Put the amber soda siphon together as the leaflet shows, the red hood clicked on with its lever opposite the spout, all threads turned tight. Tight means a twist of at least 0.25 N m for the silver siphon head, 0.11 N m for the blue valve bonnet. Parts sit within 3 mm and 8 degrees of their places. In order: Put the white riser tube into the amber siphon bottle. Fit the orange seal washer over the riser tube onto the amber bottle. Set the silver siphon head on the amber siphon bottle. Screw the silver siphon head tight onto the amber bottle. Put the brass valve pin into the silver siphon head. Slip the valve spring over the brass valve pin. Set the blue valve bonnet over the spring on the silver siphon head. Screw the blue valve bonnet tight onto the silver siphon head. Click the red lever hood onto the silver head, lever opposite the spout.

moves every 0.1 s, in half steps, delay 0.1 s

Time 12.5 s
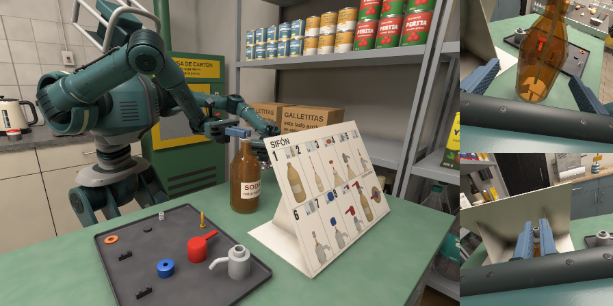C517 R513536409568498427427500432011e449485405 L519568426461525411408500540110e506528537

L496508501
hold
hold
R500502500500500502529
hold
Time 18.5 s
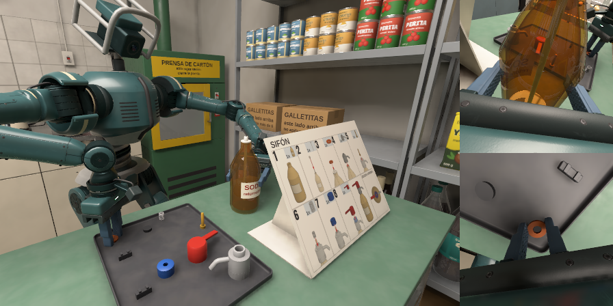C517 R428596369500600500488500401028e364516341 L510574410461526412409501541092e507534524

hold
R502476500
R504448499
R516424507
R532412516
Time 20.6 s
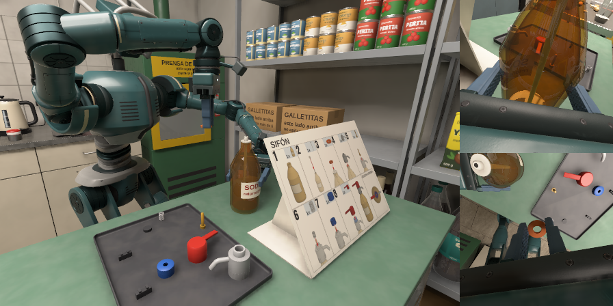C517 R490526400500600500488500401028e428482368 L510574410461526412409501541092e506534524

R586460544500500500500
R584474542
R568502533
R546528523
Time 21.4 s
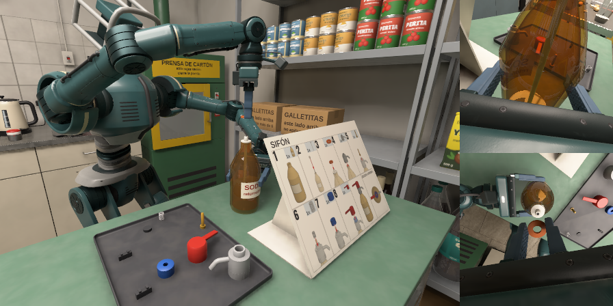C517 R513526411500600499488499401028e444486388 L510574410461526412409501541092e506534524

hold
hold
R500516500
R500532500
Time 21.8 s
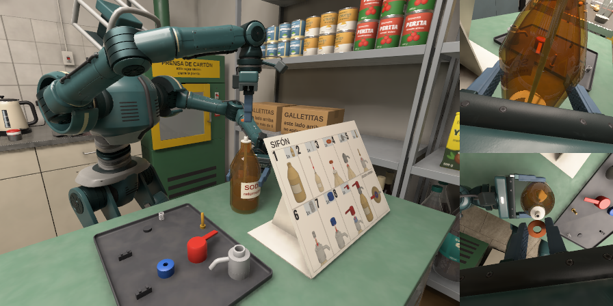C517 R513527411500600500488500401028e444487387 L510574410461526412409501541092e506534524

R502540498498500498500
R502540498
R500536500
R500530500
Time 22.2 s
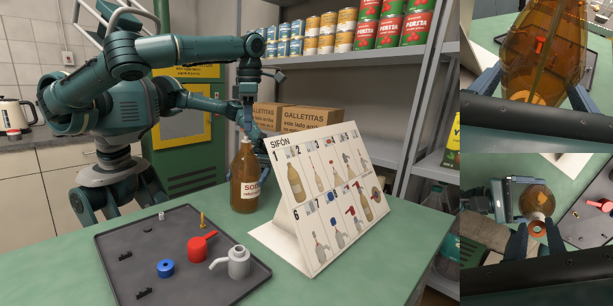C517 R513535411501600499488499401028e444490384 L510574410461526412409501541092e506534524

R500524500
R500520500
R500512500
R500504500500500500517
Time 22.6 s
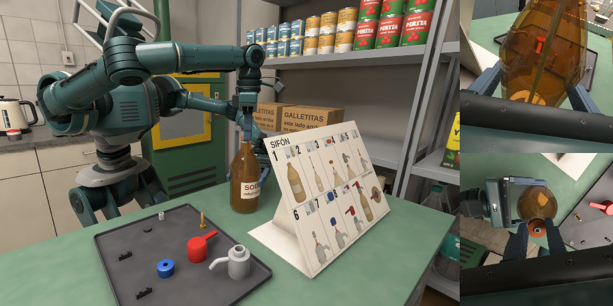C517 R513541411501600499488499401028e444492383 L510574410461526412409501541092e506534524

hold
hold
hold
hold
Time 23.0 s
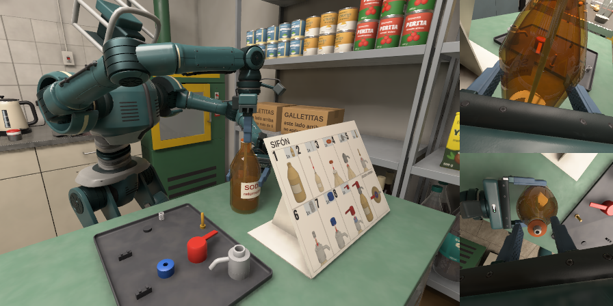C517 R513541411501600499488499401045e444492383 L510574410461526412409501541092e506534524

hold
R500474498500508500500
R497446496500522500500e497470513
R493430493500542500500e488460513
R489424486500560500500e488460511
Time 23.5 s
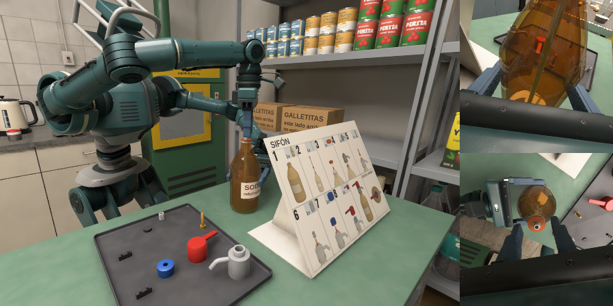C517 R513533410501600499477499403045e443487385 L510574410461526412409501541092e506534524

R486428480500568502500e485464507
R483430477500570502514e483464506
R483434475500570500500
R482438473498570500500
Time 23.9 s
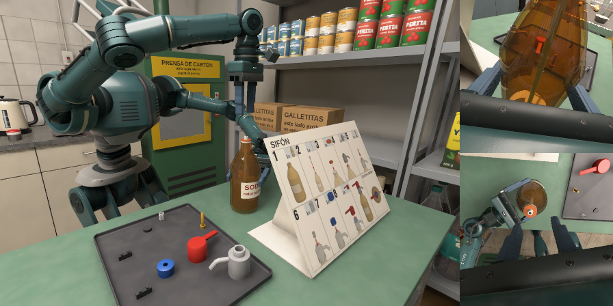C517 R509517406500600499432500426055e439479386 L510574410461526412409501541092e506534524

R481444469498570500500
R481448467500570500500
R481452465500570500500
R482454463500572500500
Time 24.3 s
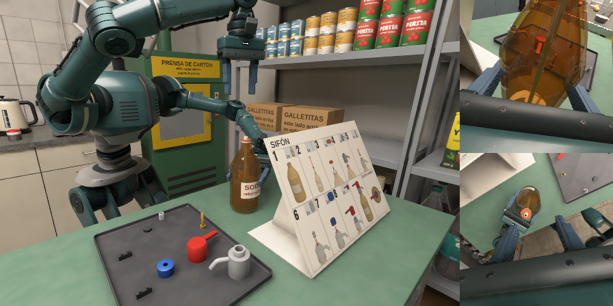C517 R505505400500600499404500471059e435474386 L510574410461526412409501541092e506534524

R481462459500570500500
R480468453498570500500
R483478448498570500500
R485488446500570500500e483490487
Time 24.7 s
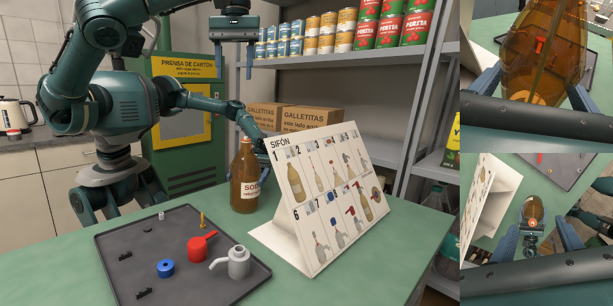C517 R501497390500600499403500523059e432471384 L510574410461526412409501541092e506534524

R487502446500570500500
R489514447500570500500
R494526450500570500500
R496532452498570500500
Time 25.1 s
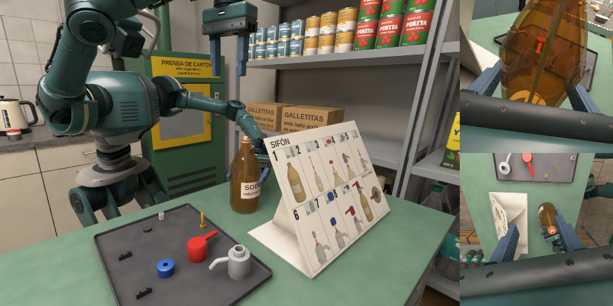C517 R498498379500600500428500569059e428471379 L510574410461526412409501541092e506534524

R499538457498570500500
R500542461500570500500
R501544465500570500500
R501546467500570500500e492506483
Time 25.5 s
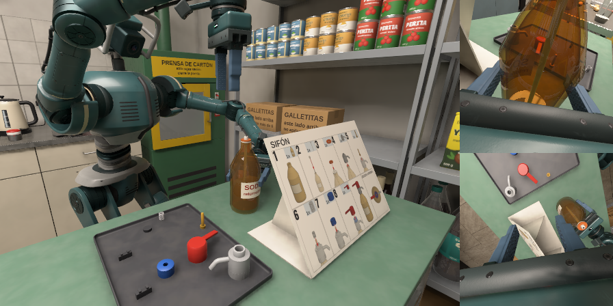C517 R498507370500600500473500596059e427474374 L510574410461526412409501541092e506534524

R504546469498570498500
R504546471498570498500
R505550473500570500500
R505550474500570500500
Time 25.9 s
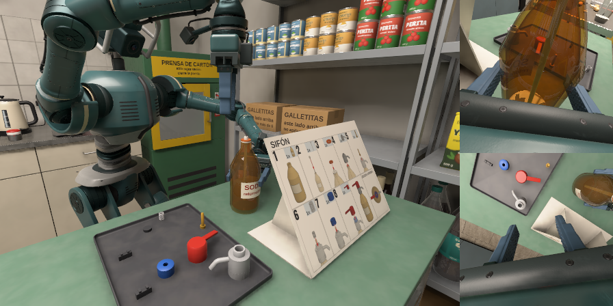C517 R498517363500600500525500597059e426476371 L510574410461526412409501541092e506534524

R505552474500570500500
R505552474500570498500e504526481
R507556476500570500500e504534481
R508556478500570500500e507534482
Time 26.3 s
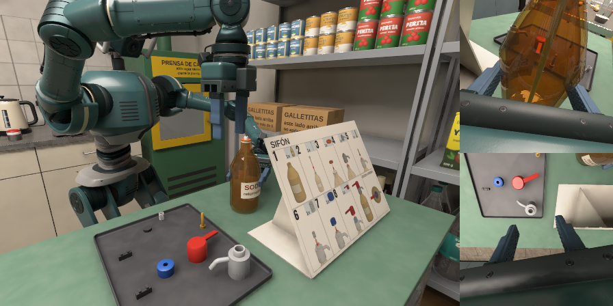C517 R499529357500600500571500571059e426481367 L510574410461526412409501541092e506534524

R508556478498570500500
R506558478498570500500e505530487
R508560478500572500500e507536486
R508560480500570498500
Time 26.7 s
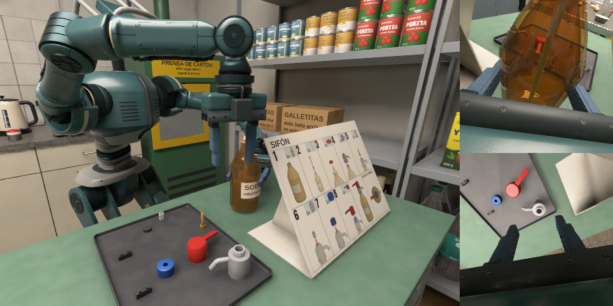C517 R501541352500600500597500525059e428489364 L510574410461526412409501541092e506534524

R508562480500568498500
R509566482500570500500e511540492
R509570482500570500500e513544493
R509572482500570500500
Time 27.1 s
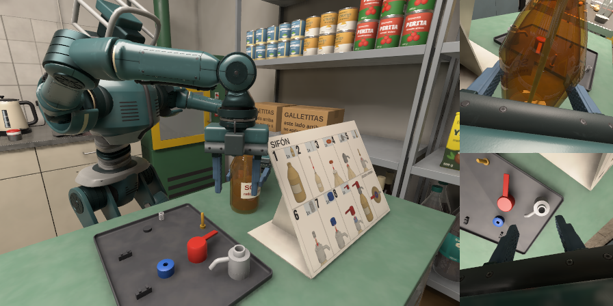C517 R503555348500600500596500473059e430497363 L510574410461526412409501541092e506534524

R507576486500570500500
R506576491500564500500
R505564493500542500500e510542498
R502550498500520500500e501534496
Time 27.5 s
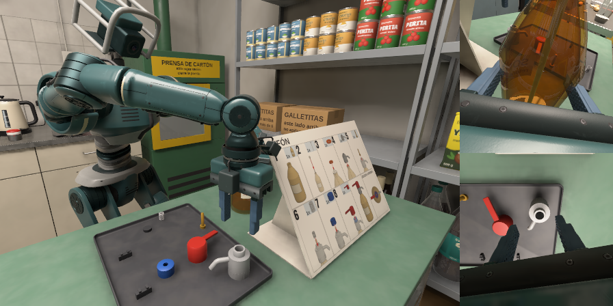C517 R504572345500600500572500431059e434505363 L510574410461526412409501541092e506534524

R500528500
hold
hold
hold
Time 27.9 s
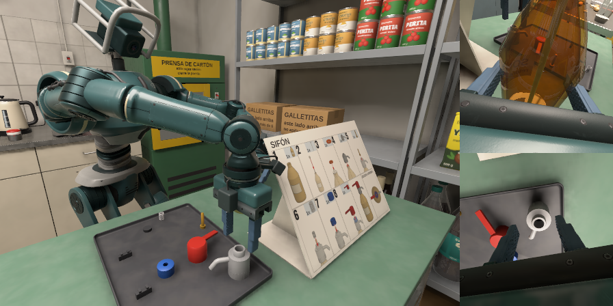C517 R505577345500600500569500427059e434508363 L510574410461526412409501541092e506534524

R499514494
R498528490
R498534492
R500532498
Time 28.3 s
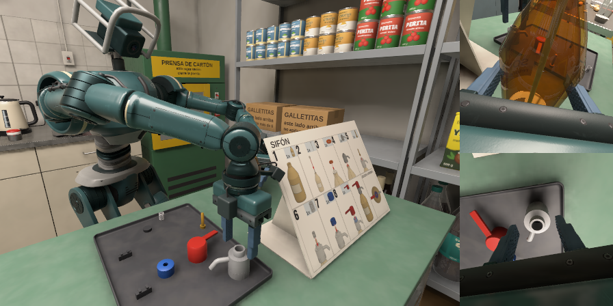C517 R504581343500600500569500427059e434511363 L510574410461526412409501541092e506534524

R500532500
R500528500
R500516500
R500506500500502500500
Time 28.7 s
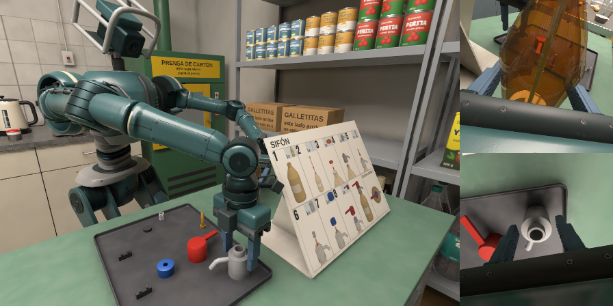C517 R504587343500600500569500428059e435514363 L510574410461526412409501541092e506534524

hold
R500500500500500500460
R500498500500500500460
R500498500500500500460
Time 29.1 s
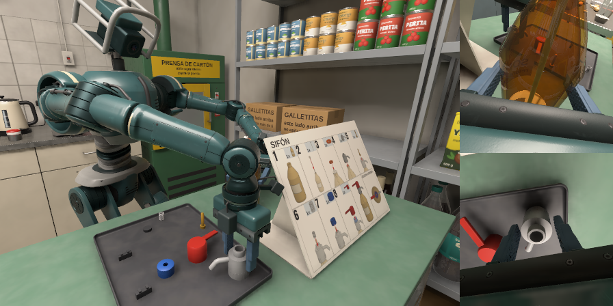C517 R504587344500600500568500427045e435514363 L510574410461526412409501541092e506534524

R500500500500500500460
R500500500500500500490
R500500498500500500490
R500500498500500500490
R500500500
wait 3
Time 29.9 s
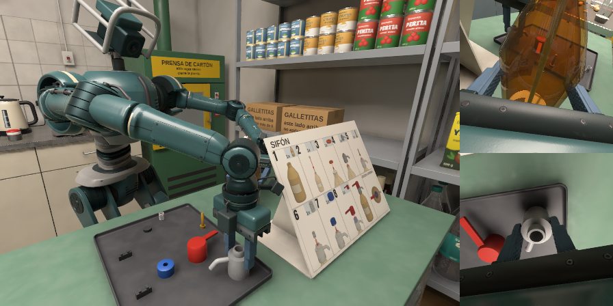C517 R504587343500600500568500427043e435514363 L510574410461526412409501541092e506534524

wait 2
R498474500500496500500
R496446503500488500500
R487420509500468498500
R477410519500446500500
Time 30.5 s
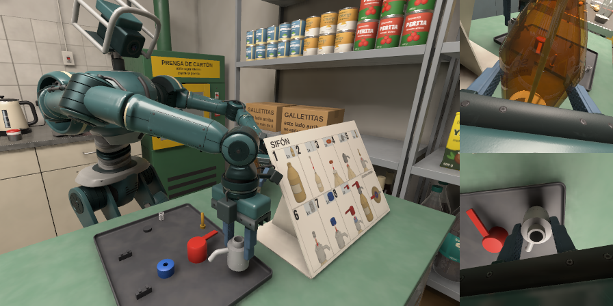C517 R503577344500600500576499436043e432507361 L510574410461526412409501541092e506534524

R468408525500434500500
R466414532500432500500
R466422534500432500500
R466424534500430502500
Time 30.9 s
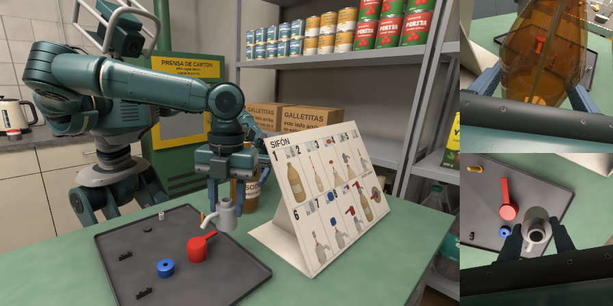C517 R496559351501600499598499480043e422496356 L510574410461526412409501541092e506534524

R466428535500428502500
R469432537500430500500
R471434539500430500500
R475436538500430502500e480472502
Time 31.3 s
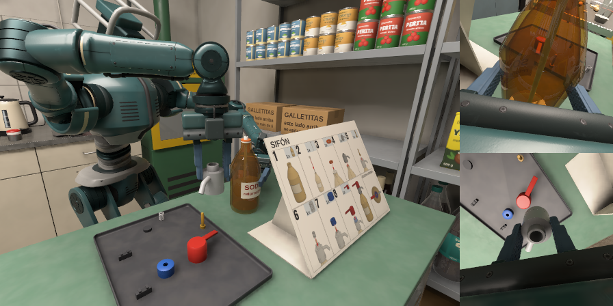C517 R489544359501600499594499534043e415489354 L510574410461526412409501541092e506534524

R477438539500430502500e485472505
R480438541500432500500e487476505
R482440542500432500500e491478506
R485440544500430502500e498480511
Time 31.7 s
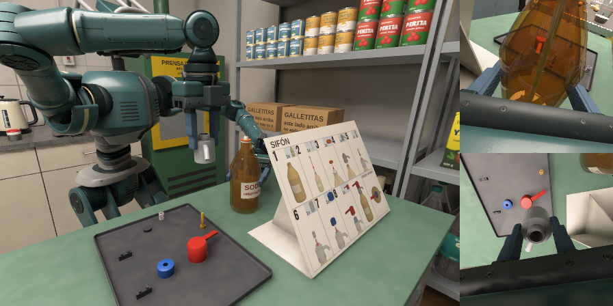C517 R485530368501600499565500576043e412484355 L510574410461526412409501541092e506534524

R489440547500428502500e503480514
R494444548500432500500e509482516
R501444553500430500500e515480522
R505446554500430500500
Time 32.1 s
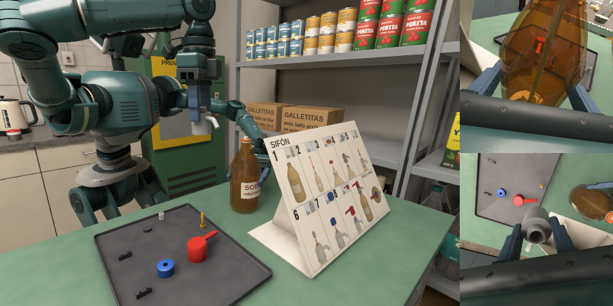C517 R483518379500600499517501599043e414479359 L510574410461526412409501541092e506534524

R513450554500430500500
R520454559502430502500
R531460561502430502500
R540466563500430500500e550486553
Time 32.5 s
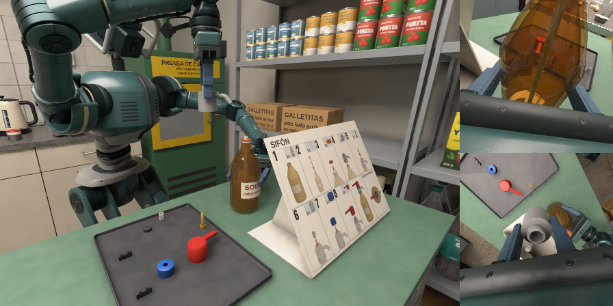C517 R488508391500600500465500594043e422476367 L510574410461526412409501541092e506534524

R552478563500428500500e551480567
R559488559500430500500e554490573
R569504555500432498500e560510571
R572522551502432498500e563522571
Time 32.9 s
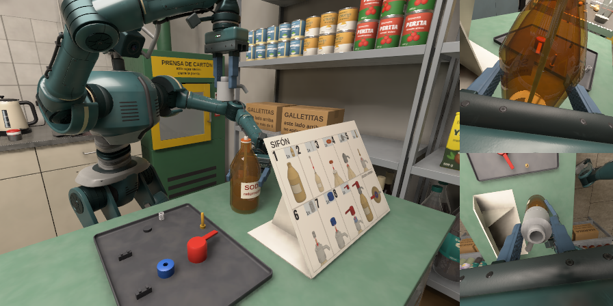C517 R501505404500600499422500563043e434475382 L510574410461526412409501541092e506534524

R565544540502436500500
R551558528500444500500
R530558516500462498500
R511546506500482498500
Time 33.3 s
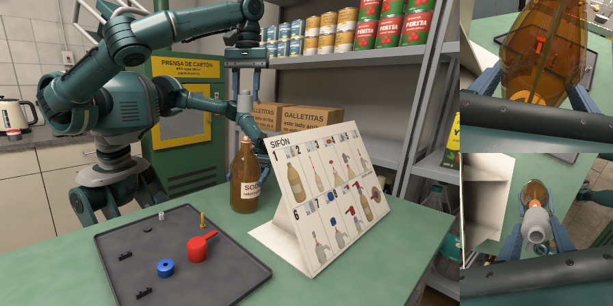C517 R512515411500600499404500528043e443482391 L510574410461526412409501541092e506534524

R500526500
hold
hold
hold
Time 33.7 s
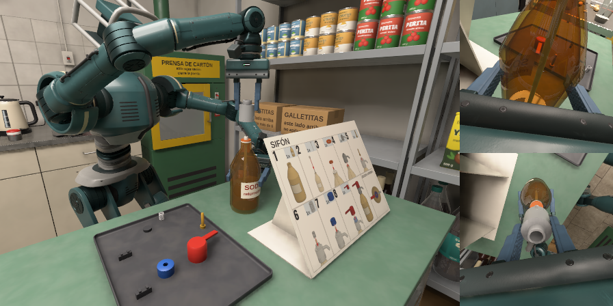C517 R512519411500600499403500525043e443484389 L510574410461526412409501541092e506534524

hold
R500520500
R500540500
R500548498
R500544498500500498500
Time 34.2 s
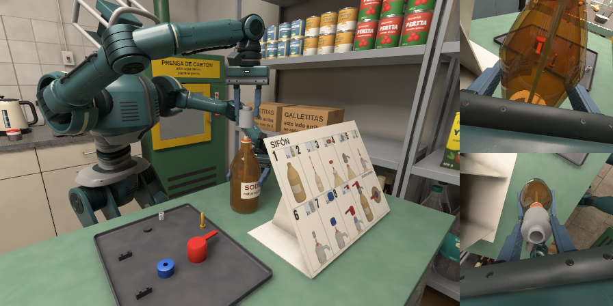C517 R512526411500600499403500525043e443486386 L510574410461526412409501541092e506534524

R500538500
R500536500
R500530500
R500524500
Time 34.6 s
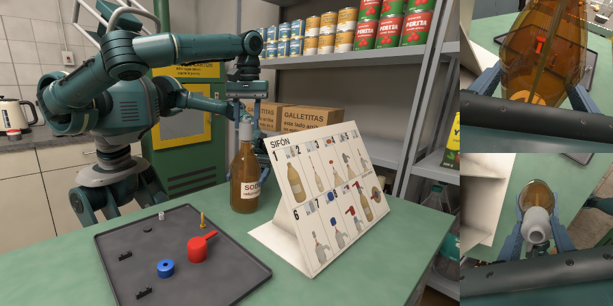C517 R512534411501600499403501525043e443489383 L510574410461526412409501541092e506534524

hold
R500504500500508500500
R498502500500546500500
R498502502500588502500
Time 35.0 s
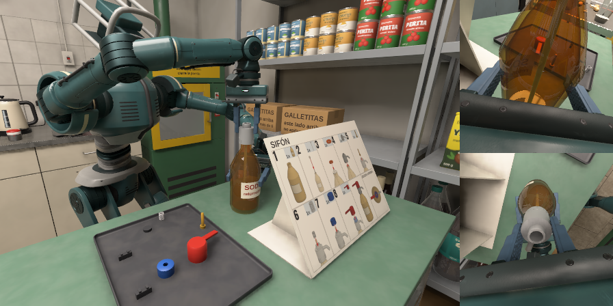C517 R512535411501600499408502539043e443490383 L510574410461526412409501541092e506534524

R498502502500610502500
R498502502500614500500e497484507
R498502500500612500500
R498502500500614500500
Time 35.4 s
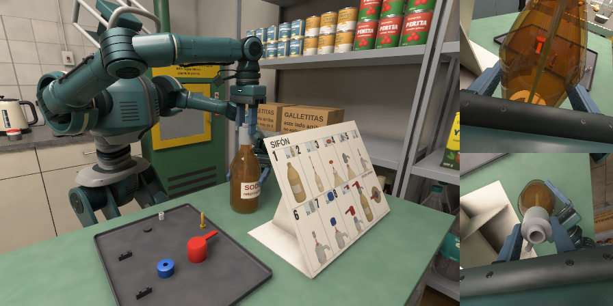C517 R512535411501600498467502594043e443487384 L510574410461526412409501541092e506534524

R500502500500614502500
R500504500500612502500
R500504500500614500500
R500504500500612500500e496482511
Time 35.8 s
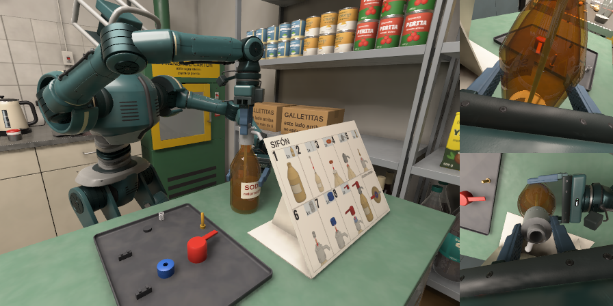C517 R512535411500600499550501587043e442485386 L510574410461526412409501541092e506534524

R500504500500612500500
R500504500500614500500
R500504500500614500500
R500504500500614500500
